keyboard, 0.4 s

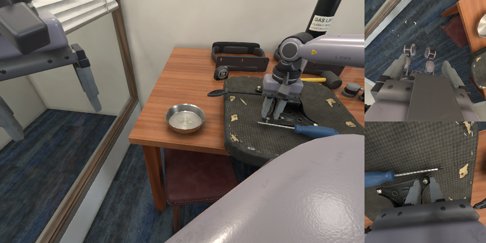R 283 378 462, 1 100 -1, -97 1 24, 26. L -182 172 210, 0 100 0, 81 0 59, 94. Camera 492, 0 67 75, 100 0 0

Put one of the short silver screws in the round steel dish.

R> d1 f14 w1
